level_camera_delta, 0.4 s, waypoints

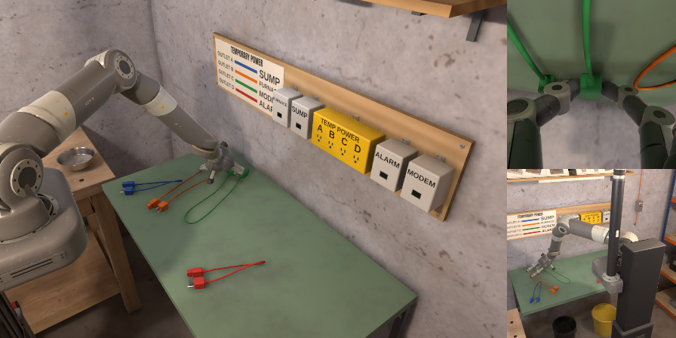R -99 864 1253, 26 78 57, -89 -3 45, 22, tips 0 -25 176, 30 123 159, 0 20 178, -30 122 160. Camera 887, 0 57 83, 100 1 0

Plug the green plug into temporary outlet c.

R497461491499500501482t500528487i500488510m500458477r500488509
